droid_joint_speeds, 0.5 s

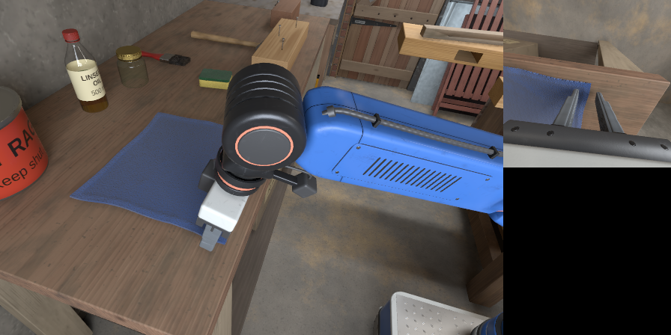R joints -109 37 38 -8 91 18, 15 806 928, 6 27 -96, -100 2 -5, 38. Camera -265 672 1371, 71 18 -68, 30 -95 5

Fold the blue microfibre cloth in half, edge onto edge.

[0.01, -0.03, 0.10, 0.00, -0.07, 0.00, 0.85]
